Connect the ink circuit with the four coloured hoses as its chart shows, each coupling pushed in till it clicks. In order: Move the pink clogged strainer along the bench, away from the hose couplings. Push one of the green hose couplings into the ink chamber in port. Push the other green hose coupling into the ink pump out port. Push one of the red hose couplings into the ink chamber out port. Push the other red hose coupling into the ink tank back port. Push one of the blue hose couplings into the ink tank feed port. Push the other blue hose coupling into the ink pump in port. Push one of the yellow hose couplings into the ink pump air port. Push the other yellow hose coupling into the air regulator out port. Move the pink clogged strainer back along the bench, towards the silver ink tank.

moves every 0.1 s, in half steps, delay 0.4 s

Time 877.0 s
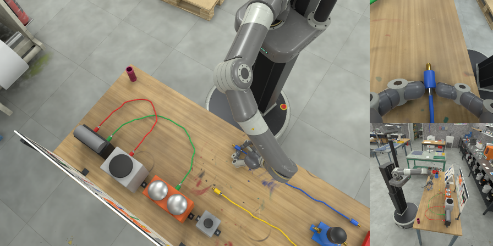C567 R536822350456574551568490573014t500479658i530621661m500516660r470622659e521708376

Rt500518489i500495504m500472480r500493505
Ri500493505m500473481r500493506
Rt500520489i500492506m500471481r500495503
Rt500520488i500492505r500497502
Ri500492505r500496502
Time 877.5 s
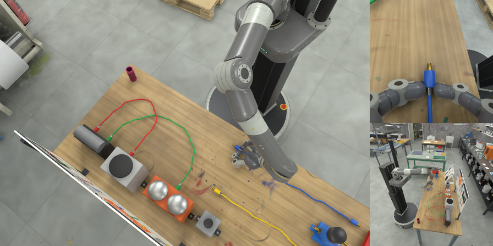C567 R537822350456574551568490573011t500479657i530619662m500513659r470620661e521708376

Rm500471480r500493504
Ri500509493r500509493
Ri500517488r500517488
Ri500517487r500517487
Ri500511491r500511491
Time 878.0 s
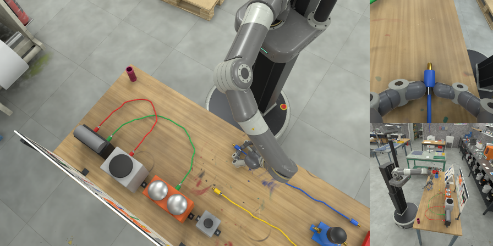C567 R537822350456574551568490573010t500480658i530606671m500513660r470608670e521708376

hold
Ri500504496
hold
hold
hold
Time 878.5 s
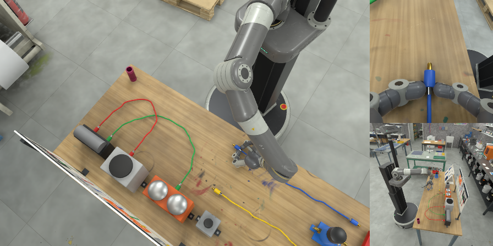C567 R537822350456574551568490573010t500480658i530623658m500513660r470625656e521708376

hold
R490490507501494501500
R479476511503488503500
R462470514503480506500e481472512
R450472519503472511500e479474514
R442478522503468511500
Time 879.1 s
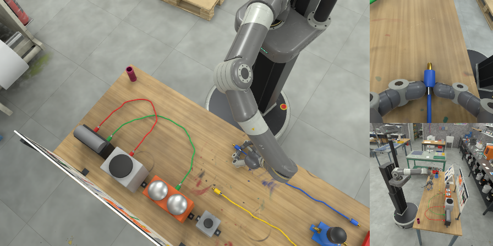C567 R536822350456574551568489573010t500480658i530623658m500513660r470627655e521708376

R439482522503466511500
R436484523502466513500e475476518
R437486521502466513500e470484521
R437488521500466511500e466486526
R437490521500466511500e467482527
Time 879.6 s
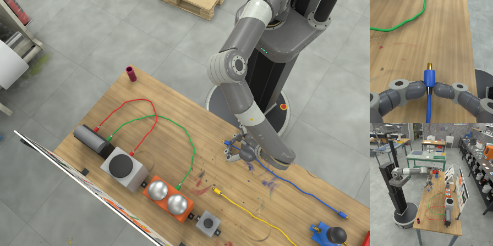C567 R523815355440569540549492587010t500480658i530623659m500513660r470626655e516701379

R437490521498466511500e464486530
R436490520498466511500e460488534
R434492518499466510500e454490542
R436492517498466509500e452492546
R436492517498466509500e449492553
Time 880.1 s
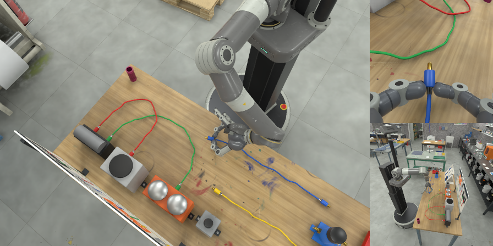C567 R505811360423561517518495598010t500480658i530623659m500513660r470626655e507696386

R435494514498464509500
R434494510497464506500
R432494506499464504500
R432494503502464504500
R433496499503462503500
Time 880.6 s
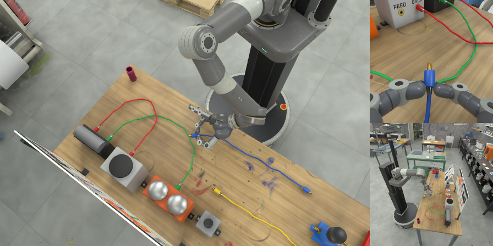C567 R487809364417554489485497599010t500480658i530623659m500513660r470626655e493693398

R430496490506462500500
R426498486511464497500
R424500479517468496500
R425502469521470495500
R423506459525474493500
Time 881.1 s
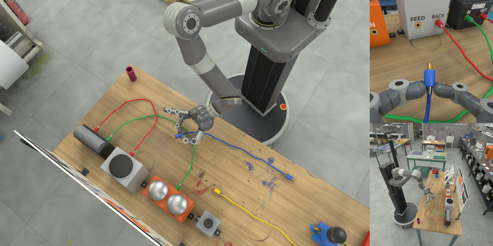C567 R469808364423551462453495588010t500480658i530623659m500513660r470626655e482687416

R424508452527478492500
R429508441526482489500
R439508436524488489500
R457504444515492492500
R471502460508496494500
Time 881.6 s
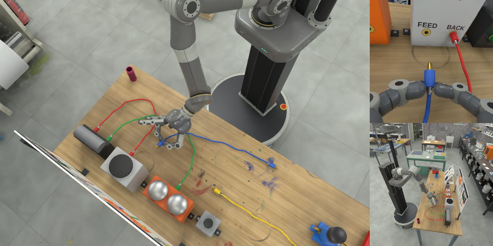C567 R450809356436561452432484571010t500480658i530623659m500513660r470626655e483675423

R486500482
R497500494
R500500500
hold
hold
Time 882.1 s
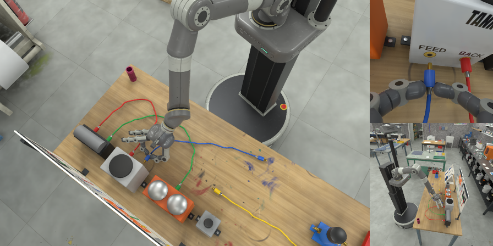C567 R435811341446573458423478559010t500480658i530623659m500513660r470626655e489673413

R499500499503500500500
R497498494
R494498489501500499500
R493500490
R490500491
R491500489
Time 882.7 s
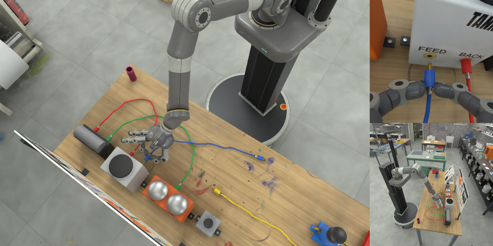C567 R435812341446573458423477560010t500480658i530623659m500513660r470626655e490673412

R494500489
R495498490
R495498493
hold
hold
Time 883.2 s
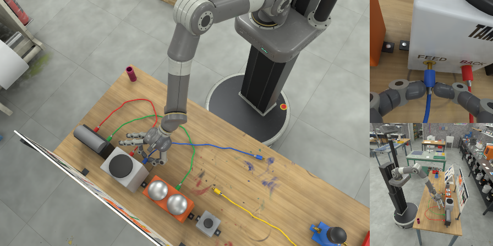C567 R433812338447574459423478559010t500480658i530623659m500513660r470626655e492674410

R493498490
R489498485
R486500482
R486498482
R485498481
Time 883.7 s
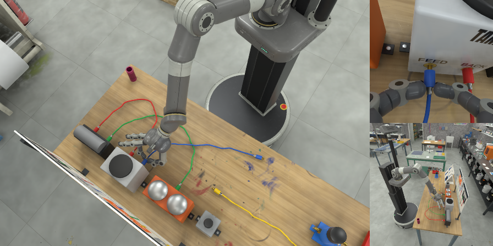C567 R433812337447574459423478559010t500480658i530623659m500513660r470626655e492674409

R484498479
R485500481
hold
hold
R495498493t500510494i500502498m500484491
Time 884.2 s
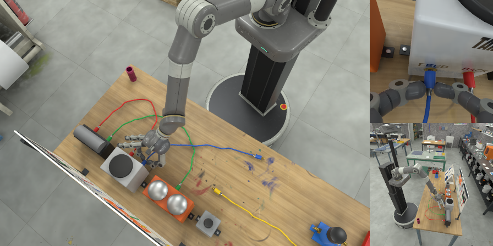C567 R431812336447574459423478559010t500480658i530623659m500513660r470626655e493675408

R499498499t500499500i500501500m500499500
R500498500t500498500m500501500
R501494501t500497500m500503500
R514488505500498503500t500496500i500499501m500504500
R532482513502494507500t500493500i500499501m500510500
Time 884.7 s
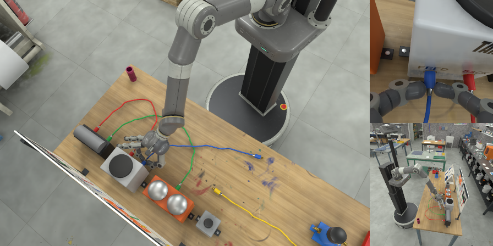C567 R431812335447574459423478559010t500480658i530623659m500513660r470626655e492676408

R556482519502488515500t500495500i500501499m500509500r500499501
R579488521501480520500i500502498
R590494517500476521500
R591500513498474523500r500499501
R593506512497472521500
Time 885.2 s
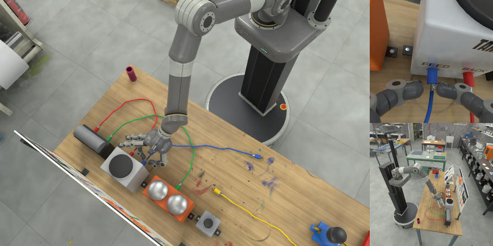C567 R434809336446573458422475557020t500475657i530622659m500518660r470626655e493672409

R591508510497468519500
R584508509494466516500
R578508509492466512500
R571508508492466506500
R564506507492464500500
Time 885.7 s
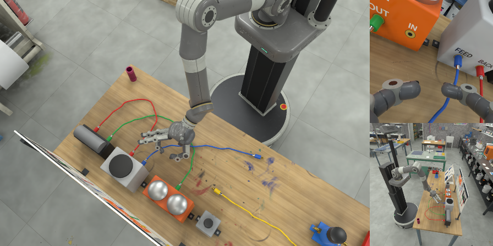C567 R458807341443561445418459539029t500472657i530624657m500525660r470625657e493671410

R560506506493462496500
R554504506494464495500
R550502505495464493500
R547502502497464489500
R544502502499464486500
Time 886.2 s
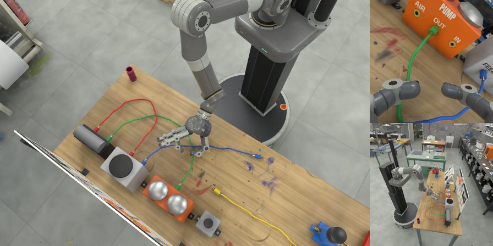C567 R479809343459553426413453515029t500472657i530624657m500525660r470625657e489677412

R544502502502464486500
R545502501504464487500
R547500499507464487500
R547500499509466487500
R550500499511466488500e518484484
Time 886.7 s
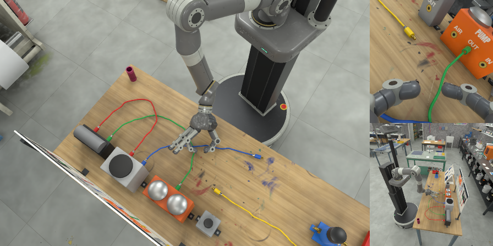C567 R492809343486552416410459490029t500472657i530624657m500525660r470625657e486677417

R558500499512466492500
R564500496514466494500
R569500496515466495500
R575498495515466498500
R582498494517466499500
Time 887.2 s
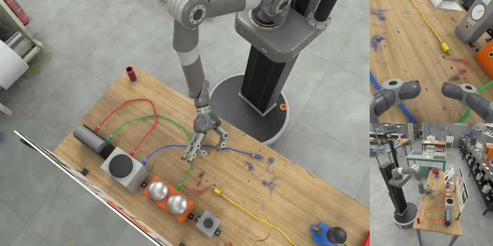C567 R508809344523556421415472456029t500472657i530624657m500525660r470625657e488673416

R586498495517468502500
R586498495516470506500
R585498496513472507500
R569498496512476505500
R549498496509484505500
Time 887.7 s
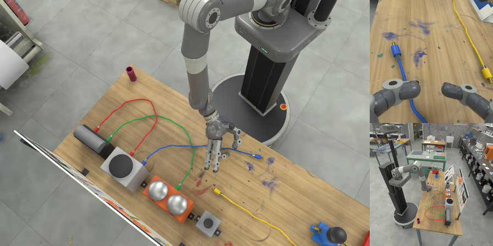C567 R528809343547565440433483428029t500472657i530624657m500525660r470625657e498668407

R527498497503492503500
hold
hold
hold
R507514495500498500500
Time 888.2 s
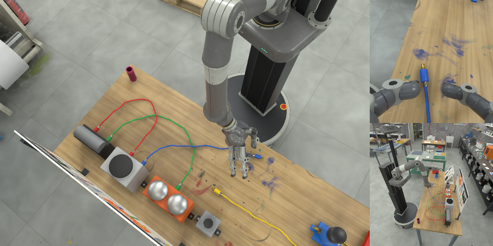C567 R549809342555574460452489413029t500472657i530624657m500525660r470625657e512663397

R512532492500496500500
R511542491500496500500
R510544493
R507538495
R503528500
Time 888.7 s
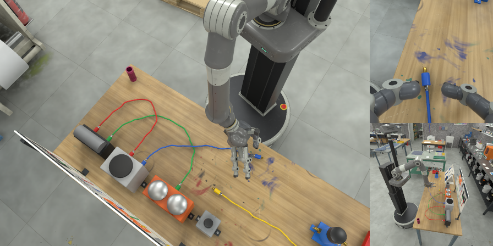C567 R550810342555574461454489412029t500472657i530624657m500525660r470625657e513664395

R499520499
R500514500
R500508500
Rt500500501
hold
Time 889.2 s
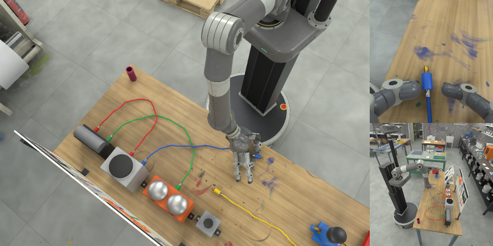C567 R553821340556574463456489411029t500472657i530624657m500525660r470625657e511674391

Rt500500502
Rt500503502m500495500
Rt500504501
R499504499t500504501m500495500
Rt500503501m500495500
Rt500503501m500495500
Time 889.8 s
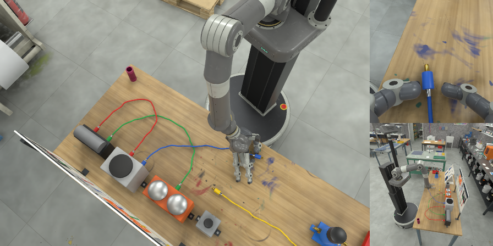C567 R553822340556574463455489411029t500473657i530624657m500525660r470625657e511675390

R499504499500498500500m500495500
Rt500503501m500495500
Rt500504500m500495500
Rt500502499i500499501m500494497r500499501
Rt500509494i500494505m500483489r500496503
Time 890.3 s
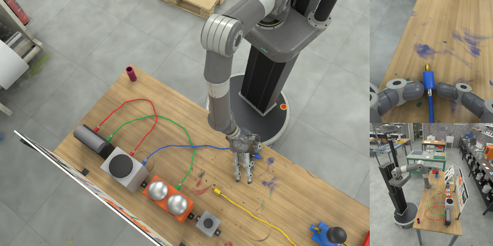C567 R553822340556574463455489411017t500478658i530624657m500517660r470625657e511675390

Rt500516490i500493506m500474481r500492506
Rt500518489i500492506m500473480r500492506
Rt500520489i500492506m500471480r500492506
Rt500520488i500492506r500492506
Ri500492505
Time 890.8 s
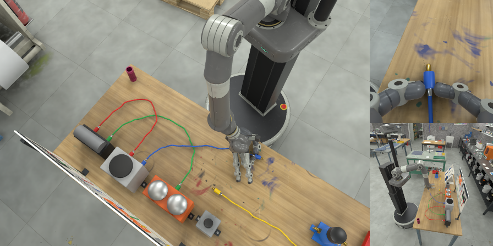C567 R553822340557574463456489411011t500479658i530623658m500513660r470624657e511675390

Ri500492505m500470479r500492506
Ri500492505
Ri500509494r500506495
Ri500517488r500510491
Ri500517488r500511490
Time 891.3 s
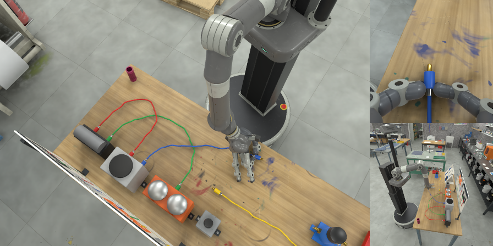C567 R552822340556574463456488411010t500480658i530612667m500513660r470620660e511675390

Ri500512490r500506495
Rr500499501
hold
Rr500500499
hold
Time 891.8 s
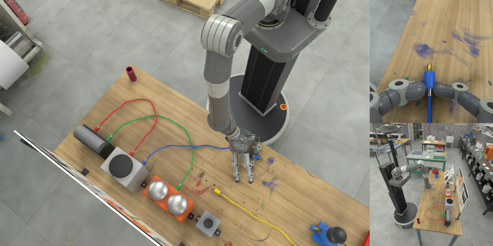C567 R552822340556574463456489411010t500480658i530620661m500513660r470628653e511675390

hold
hold
R494490500500506500500
R486474498500512500500
R474464493500520497500
R463466493500528497500e490470526
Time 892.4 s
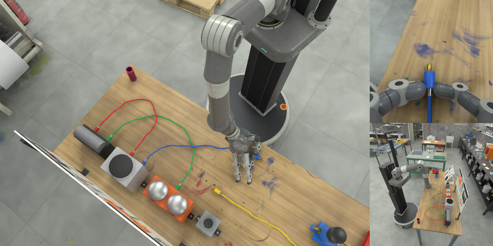C567 R552822340557574463456489411010t500480658i530626655m500513660r470625657e511675390

R456472489500532497500e490472526
R454476488500534497500e486476528
R451478488500534497500e483480528
R450480489500534497500
R451480488500534497500
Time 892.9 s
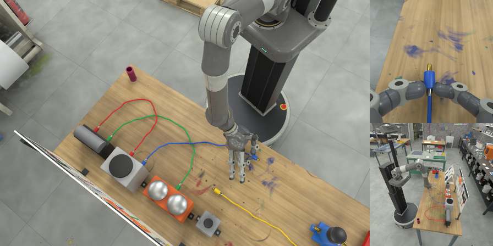C567 R547816339551573455443490418010t500480658i530626655m500513660r470625657e509669395

R450480487499536499500
R447482487499536499500
R446482485499534499500
R443482486500534500500
R440482486500534500500e517484499
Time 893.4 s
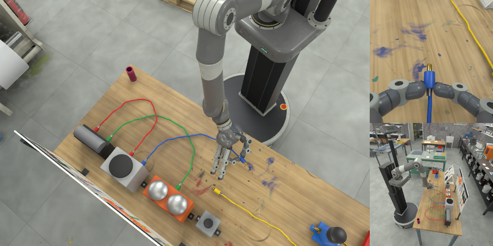C567 R533809335536573441419492441010t500480658i530626655m500513660r470625657e506664402

R436484484499534501500e518486495
R433484485497536503500
R430486485499536504500
R426488486500536506500
R424492488502534507500
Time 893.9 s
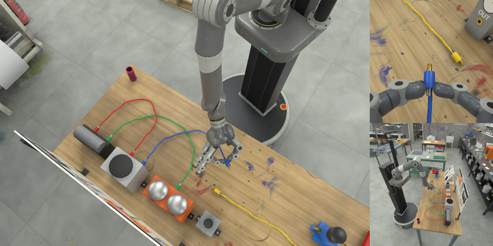C567 R517804331516572432405493471010t500480658i530626655m500513660r470625657e507659404

R426494489502534507500
R427498490502534507500
R430502493503536508500e544506461
R433506496505536510500e553510454
R436510496506534508500e550516454
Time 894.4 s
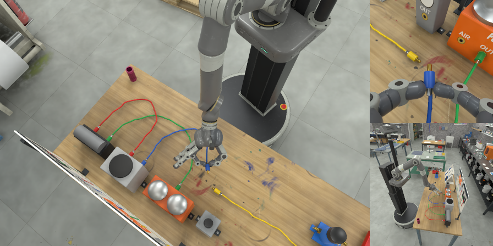C567 R496801327490572431401490504010t500480658i530626655m500513660r470625657e511657403

R438516497505534507500
R441524500505536507500
R446532500506534505500
R455536496504530504500
R463530490503522503500
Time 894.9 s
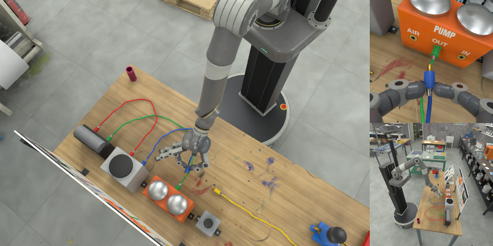C567 R477802325465573441408484535010t500480658i530626655m500513660r470625657e520659394

R472520486501512501500
R485510489501506501500
hold
hold
hold
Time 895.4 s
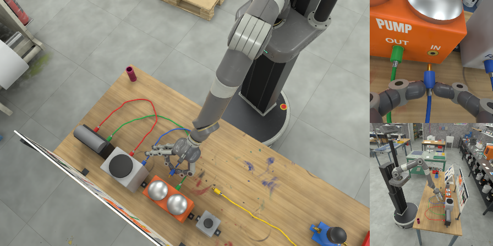C567 R463810325449573455421480558010t500480658i530626655m500513660r470625657e529670382

R496502499501498499500
R491500495504498498500
R491500492
R494500489
R492500488
